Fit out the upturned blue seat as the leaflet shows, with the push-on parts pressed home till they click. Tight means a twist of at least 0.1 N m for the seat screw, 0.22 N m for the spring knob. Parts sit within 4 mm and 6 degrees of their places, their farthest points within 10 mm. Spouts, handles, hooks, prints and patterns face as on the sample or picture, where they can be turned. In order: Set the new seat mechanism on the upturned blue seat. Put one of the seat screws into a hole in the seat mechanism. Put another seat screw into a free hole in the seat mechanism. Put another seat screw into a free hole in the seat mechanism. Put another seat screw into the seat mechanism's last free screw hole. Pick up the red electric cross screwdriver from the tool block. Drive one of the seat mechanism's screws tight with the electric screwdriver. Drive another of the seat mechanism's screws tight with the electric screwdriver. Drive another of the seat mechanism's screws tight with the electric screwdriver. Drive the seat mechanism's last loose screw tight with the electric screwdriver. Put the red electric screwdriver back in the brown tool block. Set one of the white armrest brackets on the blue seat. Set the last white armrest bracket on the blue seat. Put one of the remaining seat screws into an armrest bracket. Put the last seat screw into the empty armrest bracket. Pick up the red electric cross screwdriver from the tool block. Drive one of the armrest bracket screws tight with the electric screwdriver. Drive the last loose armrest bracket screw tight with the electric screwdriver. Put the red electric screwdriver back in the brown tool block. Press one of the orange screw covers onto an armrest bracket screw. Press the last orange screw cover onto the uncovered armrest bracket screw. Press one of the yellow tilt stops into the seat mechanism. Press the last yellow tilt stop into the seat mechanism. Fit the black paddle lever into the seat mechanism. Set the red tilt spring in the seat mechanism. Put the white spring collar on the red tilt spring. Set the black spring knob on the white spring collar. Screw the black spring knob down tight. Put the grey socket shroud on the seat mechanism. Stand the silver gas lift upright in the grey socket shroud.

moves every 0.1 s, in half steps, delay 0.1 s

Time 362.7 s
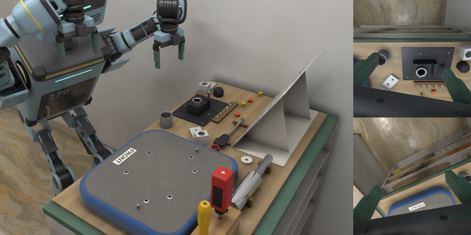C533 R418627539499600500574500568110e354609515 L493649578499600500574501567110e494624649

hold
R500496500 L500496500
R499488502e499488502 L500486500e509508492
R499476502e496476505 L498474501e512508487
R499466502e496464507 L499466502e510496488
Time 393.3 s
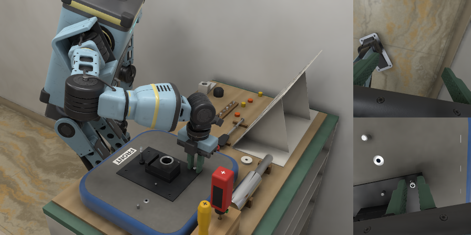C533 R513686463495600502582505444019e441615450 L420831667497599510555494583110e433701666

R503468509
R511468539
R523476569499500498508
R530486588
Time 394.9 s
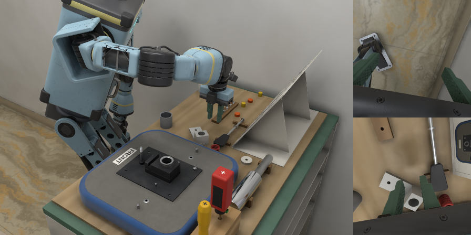C533 R535684534498600501582502443027e490606477 L420831667497599510555494583110e433700666

R530524595501500498500
R530524590
R525524583501500498500
R519516562
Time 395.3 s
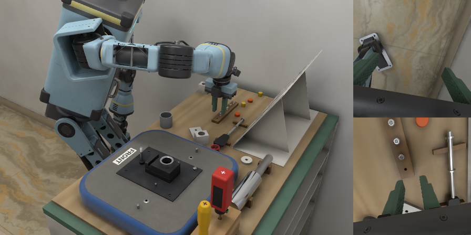C533 R540689551498600500582502443027e499608489 L420831667497599510555494583110e433701666

R513510541
R508506521
R502502507
R500500500
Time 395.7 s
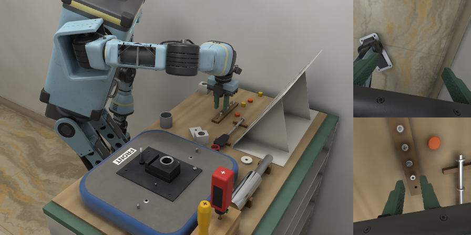C533 R543691559499600500582501443027e504610498 L420831667497599510555494583110e433701666

hold
R500502500
R500512500
R501522498
R501526498
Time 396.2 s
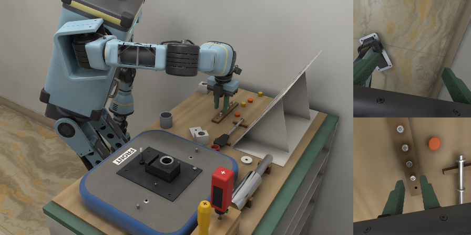C533 R543692559499600501582501443027e504611498 L420831667497599510555494583110e433701666

R502524501
R500516500
R500508500
hold
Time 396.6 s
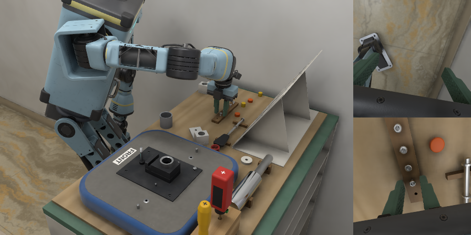C533 R543697559499600501582501443027e505614498 L420831667497599510555494583110e433701666

R500502500
R500500500500500500473
hold
hold
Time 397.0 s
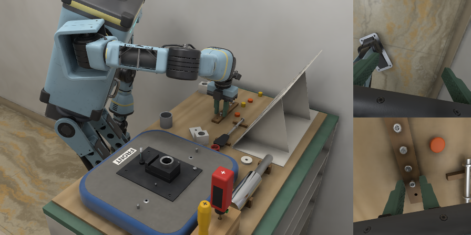C533 R543697559499600501582501443012e505614498 L420831667497599510555494583110e433701666

hold
hold
hold
R499480498
R497460491
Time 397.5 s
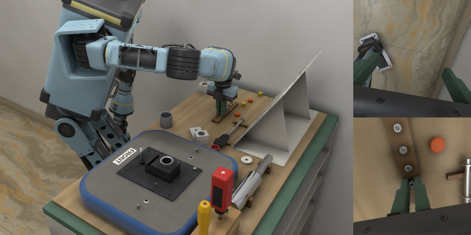C533 R543697559499600501582501443009e505614498 L420831667497599510555494583110e433701666

R486448464e478462462
R474448434
R465454414
R461460405
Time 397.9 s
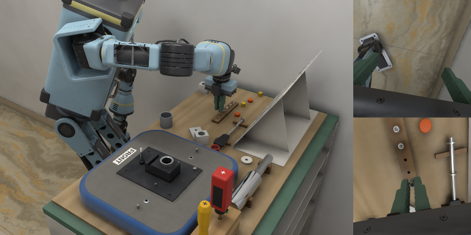C533 R539686549500600501582501443009e500607490 L420831667497599510555494583110e433701667

R460462403
R460464403e426482426
R461466401
R461468401
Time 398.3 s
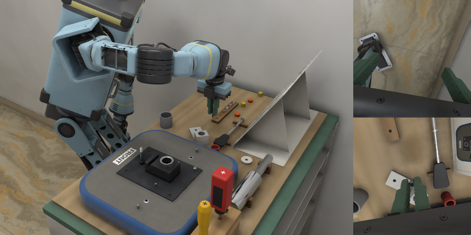C533 R531678528499600501582501443009e485603473 L420831667497599510555494583110e433701667

R459472400
R459474400
R459478398
R459480398e411514461
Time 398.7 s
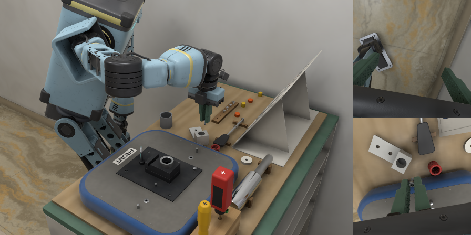C533 R522672507499600501583501444009e466605459 L420831667497599510555494583110e433701666

R457482398
R457486398
R458490396
R460492396498500501500
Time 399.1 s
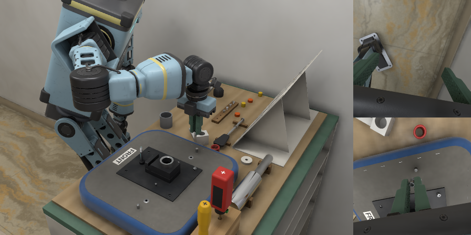C533 R512668482499600502583501444009e442612450 L420831667497599510555494583110e433700666

R457496398
R457498398
R458502396499502502500
R457506398
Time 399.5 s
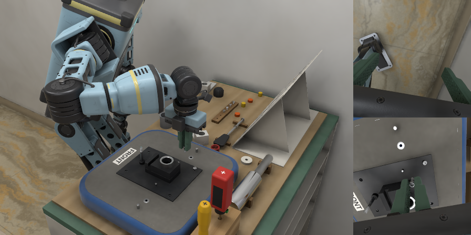C533 R503667459499600501582502444009e428618449 L420831667497599510555494583110e433700666

R457508398e457526504
R459512400e465526504
R465532414
R472550433
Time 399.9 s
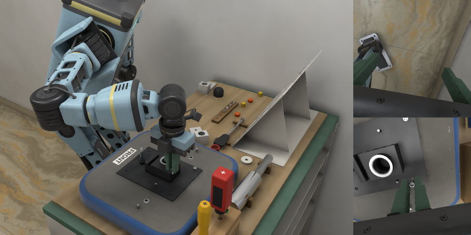C533 R495671439499600502582502443009e420623449 L420831667497599510555494583110e434701667

R485556460
R496546484
R501526498
hold
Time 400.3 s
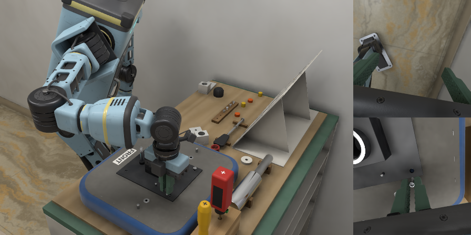C533 R493681433499600501582502443009e418624450 L420831667497599510555494583110e434701667

hold
hold
R505500506501500504500
R510502509500500506500
R510502509
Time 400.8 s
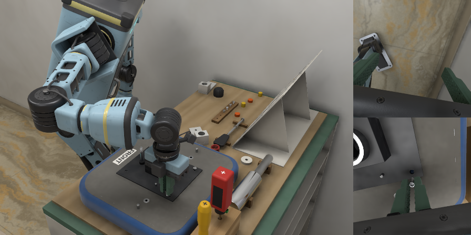C533 R494681434497600501582503443009e420623449 L420831667497599510555494583110e434701667

R507504506499500502500
R503506503
R501512502
R500514500
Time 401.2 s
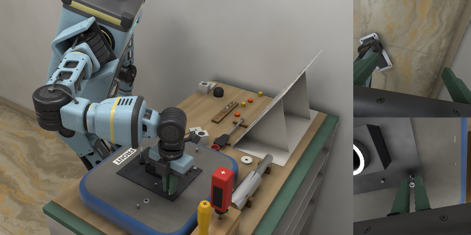C533 R495682435495600501582504443009e422622449 L420831667497599510555494583110e434701667

R500514500
R500514500
R500514500
hold
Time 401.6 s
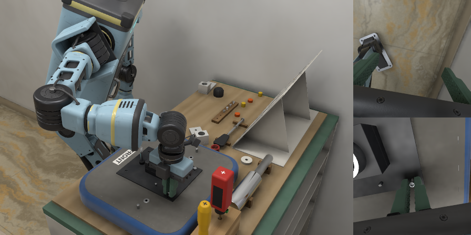C533 R495685435495600501582504443009e422622449 L420831667497599510555494583110e434701667

hold
hold
R500500500502500501510
hold
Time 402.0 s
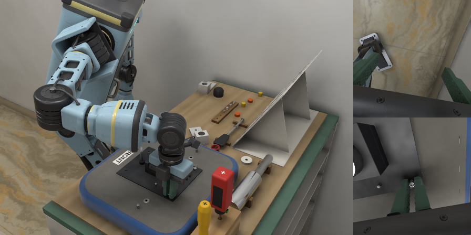C533 R495686435496600501582504443009e422622449 L420831667497599510555494583110e434701667

hold
hold
R500490500
R499470502
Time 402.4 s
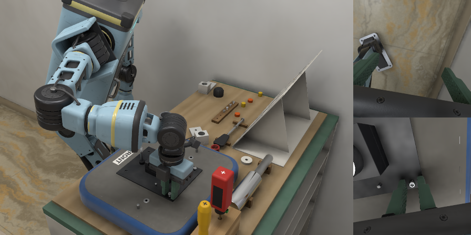C533 R495686435495600502582505443019e422622449 L420831667497599510555494583110e434701667

R505444510
R511422526
R521426550
R532450576
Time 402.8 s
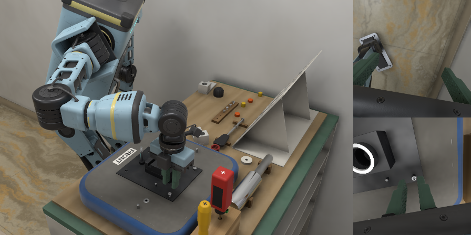C533 R496675438496600502582504443019e422621449 L420831667497599510555494583110e434701667

R541480594500500500507
R543504602
R542518604501500498500
R543522602e554476501
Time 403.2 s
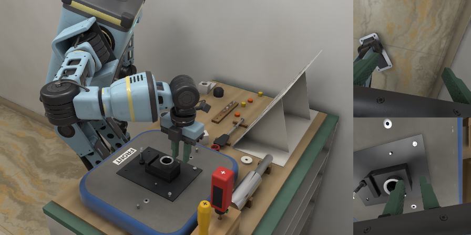C533 R504669457495600501582504443026e429618449 L420831667497599510555494583110e434701667

R543522602501500498500e563468506 Le495498494
R544520603
R543522602501500498500
R543520602
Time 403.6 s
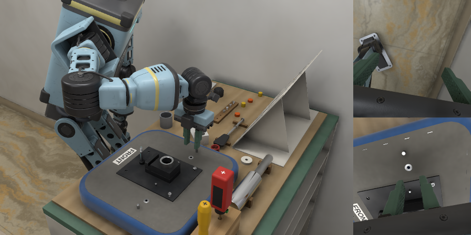C533 R512674479496600500582503443026e443612450 L420831667497599510555494583110e433701666

R543520602
R544520605e592476536
R544520605501498498500e589478543
R543520602e588486549 Le500500500
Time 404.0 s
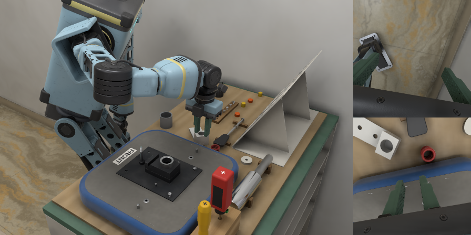C533 R523679504497600500582503443026e467606459 L420831667497599510555494583110e433700666

R541522602501500498500e586492555
R543522602e584496561
R543520602503500497500e580500568
R543522602e576504573
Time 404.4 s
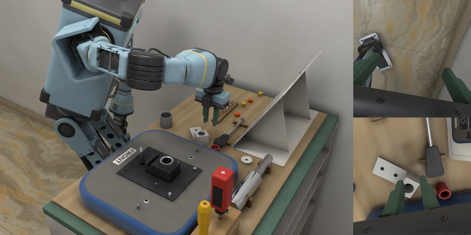C533 R531683526498600500582502443026e486605473 L420831667497599510555494583110e433701667

R543518602501500498500 Le501500498
R541520602
R541518600
R539522595501500498500
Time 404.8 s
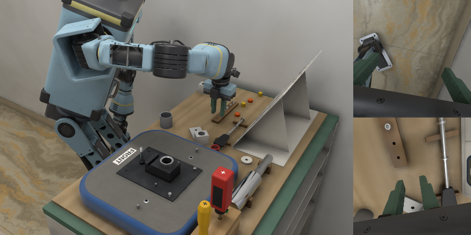C533 R539687546499600501582501443026e497606486 L420831667497599510555494583110e433701666

R534516583
R524512561
R514508536
hold
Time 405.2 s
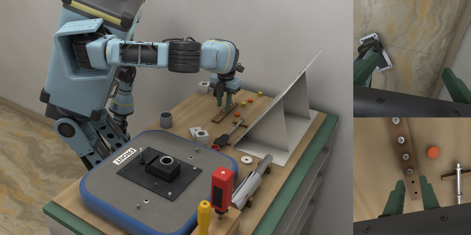C533 R547691564499600500582501443026e507610504 L420831667497599510555494583110e433701666

R502500501
hold
hold
hold
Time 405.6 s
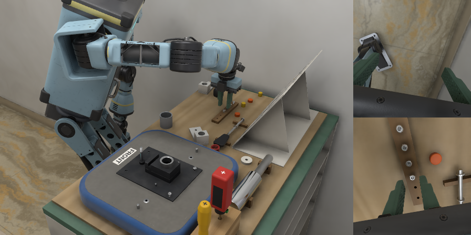C533 R547691565499600501582501443026e507611504 L420831667497599510555494583110e433701666

R500512500
R500522500
R499528502
R501524502
R500516500
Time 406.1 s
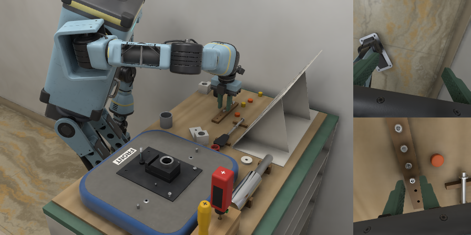C533 R547695565499600501582501443026e507613504 L420831667497599510555494583110e433701666

R500508500
hold
hold
R500500500500500500473
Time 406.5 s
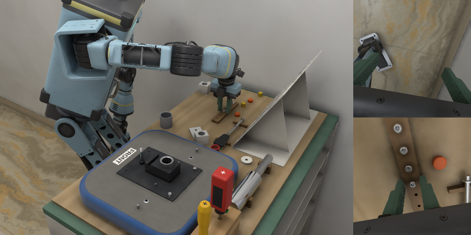C533 R547697565500600501582501443026e507614505 L420831667497599510555494583110e433701666

hold
hold
hold
hold
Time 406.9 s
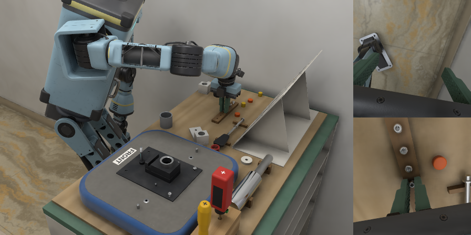C533 R547697565500600501582501443009e507614505 L420831667497599510555494583110e433701666

hold
R501480498
R497462491
R481454467e482466461
R464460439e467464434
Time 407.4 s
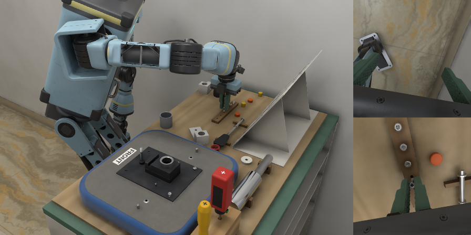C533 R545691562500600501582501443009e506610501 L420831667497599510555494583110e433701667

R453464419e454468417
R447472411e445476413 Le497500495
R446476409e440484415
R446480409e433488417
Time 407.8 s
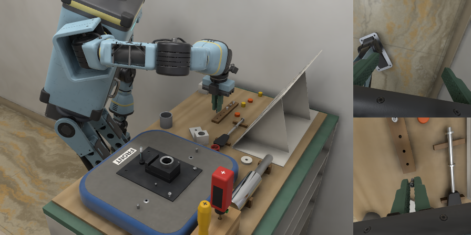C533 R535684544500600501582501443009e494604482 L420831667497599510555494583110e433701666

R448476409e425488421
R446476409e420494426 Le501500502
R446476407e413500428
R446478407e407506435
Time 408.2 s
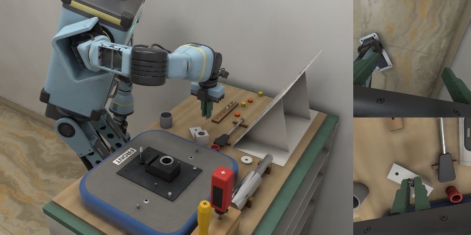C533 R523679524500600501582501443009e476603465 L420831667497599510555494583110e433701667

R448476409
R448476409
R446478409
R446476409
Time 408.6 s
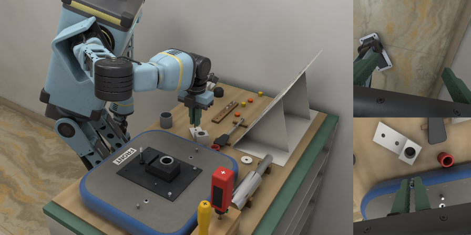C533 R512674504500600502583501444009e454607453 L420831667497599510555494583110e433701666

R445478411
R443478412
R438478415
R430482419
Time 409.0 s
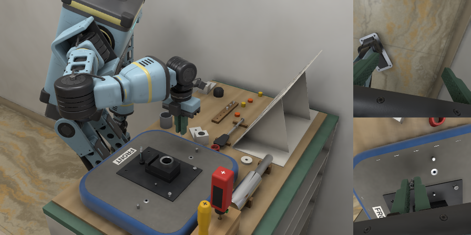C533 R499669485500600502583501444009e431617449 L420831667497599510555494583110e433701666

R422486425e399562510
R416488433499502502500e401558516
R411490442e403546523 Le500500500
R405494447e399526530
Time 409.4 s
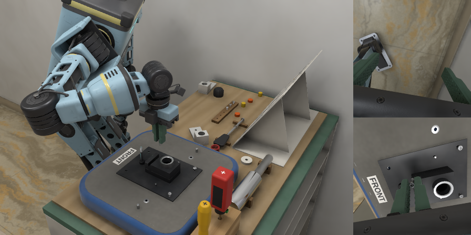C533 R484666472500600502582501443009e414627451 L420831667497599510555493583110e433700666

R402502452e395508538
R407512456e398486543 Le501500502
R425540465499500502500e413472541
R447562474e438480534
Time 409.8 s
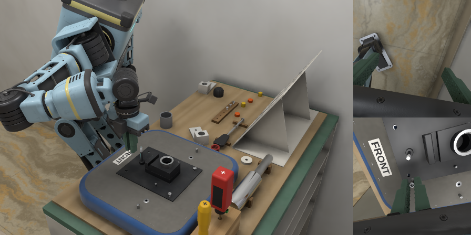C533 R464668462500600502582501443009e391629458 L420831667497599510555494583110e433700666

R473560486
R491546495
R500526500
hold
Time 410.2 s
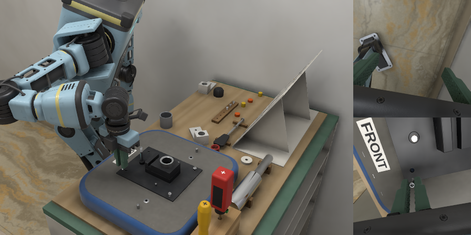C533 R459680459499600502582502443009e382626463 L420831667497599510555494583110e433701667

R500500500
hold
R502500501
R507504506501500502500
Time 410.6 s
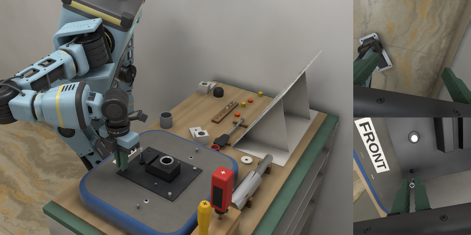C533 R459680459499600502582502443009e382626463 L420831667497599510555494583110e433701667

R511506512501500504500
R510506509501500504500
R508504507
R503508503
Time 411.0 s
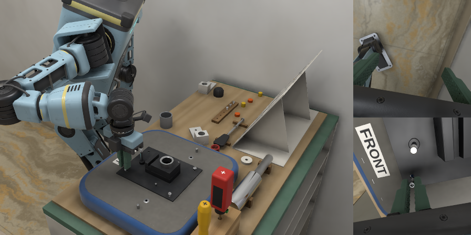C533 R461681461497600503582504443009e385626461 L420831667497599510555494583110e433701667

R501512502
R500514500
R500514500
R500514500e500506500
